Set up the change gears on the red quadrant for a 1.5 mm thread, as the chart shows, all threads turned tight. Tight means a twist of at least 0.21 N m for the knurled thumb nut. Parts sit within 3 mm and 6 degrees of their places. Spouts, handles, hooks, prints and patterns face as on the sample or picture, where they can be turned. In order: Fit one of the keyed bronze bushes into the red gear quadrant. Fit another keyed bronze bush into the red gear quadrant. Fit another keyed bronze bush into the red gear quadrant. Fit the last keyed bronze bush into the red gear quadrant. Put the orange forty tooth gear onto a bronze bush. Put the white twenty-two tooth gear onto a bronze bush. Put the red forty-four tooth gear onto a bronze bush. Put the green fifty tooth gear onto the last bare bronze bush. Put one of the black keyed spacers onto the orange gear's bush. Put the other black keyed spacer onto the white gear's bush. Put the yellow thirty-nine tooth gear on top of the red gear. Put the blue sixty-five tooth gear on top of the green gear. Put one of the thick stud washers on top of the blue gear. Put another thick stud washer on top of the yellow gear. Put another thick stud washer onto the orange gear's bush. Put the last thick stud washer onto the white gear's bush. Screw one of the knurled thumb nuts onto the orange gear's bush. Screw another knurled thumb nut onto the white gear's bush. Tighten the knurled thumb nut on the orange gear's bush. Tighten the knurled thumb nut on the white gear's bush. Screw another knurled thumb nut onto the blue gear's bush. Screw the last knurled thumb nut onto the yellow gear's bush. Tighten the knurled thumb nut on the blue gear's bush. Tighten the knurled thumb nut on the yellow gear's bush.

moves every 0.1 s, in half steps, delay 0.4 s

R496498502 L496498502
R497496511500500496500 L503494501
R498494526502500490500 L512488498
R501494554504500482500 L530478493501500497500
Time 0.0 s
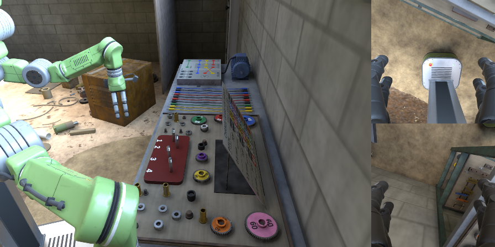C532 R472631306500600500475500597126t518426647i518574647m482574647r482426647e410576352 L426630497500600500525500403126t518574647i518426647m482426647r482574647e351587495

R502490580508500473500 L549464490500500496500
R500486598510500468500 L560454489500500496500
R497482606509500466500 L565450486502500495500
R491482607509500470500 L567448485502500492500
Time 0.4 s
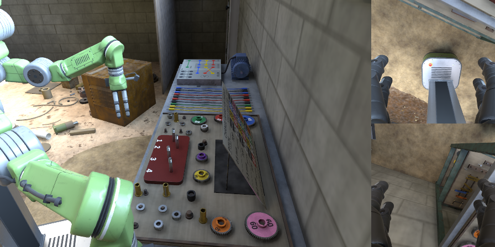C532 R473630309505600501475500597126t518426647i518574647m482574647r482426647e409580353 L429629497500600500525500403126t518574647i518426647m482426647r482574647e353586495

R486482605509498475500 L569448484502500490500
R478482604508498480500 L569448484502500490500
R471484604506500486500 L569448484502500490500
R466488602504500491500 L568448487502500490500
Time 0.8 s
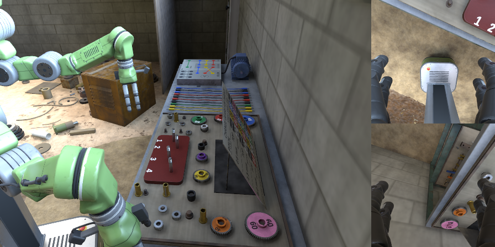C532 R474628330528596506475501597126t518426647i518574647m482574647r482426647e399598364 L442620494503600501525500403126t518574647i518426647m482426647r482574647e365580494

R460490600 L568448487502500490500
R458492599 L569448484500500491500
R455494599 L569448484502500490500
R452494598 L569448484
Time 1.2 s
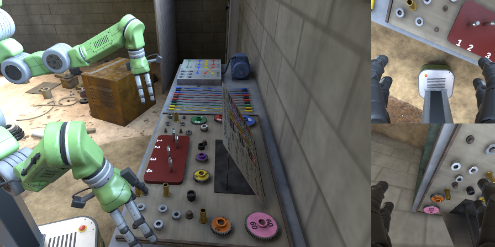C532 R469624352541591509475501597126t518426647i518574647m482574647r482426647e389610375 L458609490508600503526500403126t518574647i518426647m482426647r482574647e378572492

R450496594500500504500 L567448485502502492500
R449496592500500509500 L565450486502502490500
R446498594499498512500 L563454487
R444498595498498513500 L552460491499500494500
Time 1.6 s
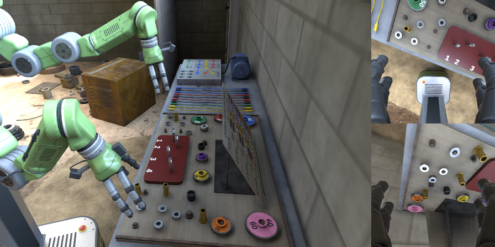C532 R460623373542590510475501597126t518426647i518574647m482574647r482426647e380616386 L473598487513599504526500403126t518574647i518426647m482426647r482574647e390562489

R443498594498500513500 L533472494
R442498592499500514500 L517484498500500496500
R441498590498500517500 L504494500
R442498587498498517500
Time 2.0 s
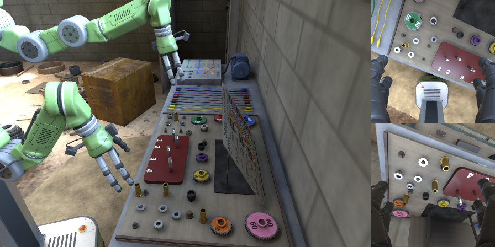C532 R449622393536593509475501597126t518426647i518574647m482574647r482426647e371617394 L488588483516599505525501403126t518574647i518426647m482426647r482574647e401547487

R443498585497498515500
R452498571498500513500
R464498551498500510500
R480498526501500506500
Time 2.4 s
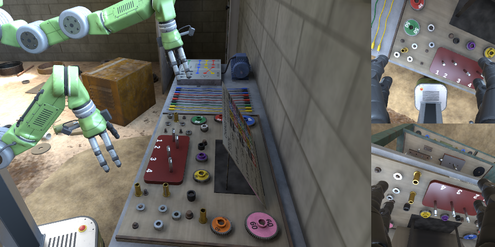C532 R437622412526596506475501597126t518426647i518574647m482574647r482426647e360609399 L491585483518598505525500403126t518574647i518426647m482426647r482574647e405540486

R492498511
hold
hold
R497498499
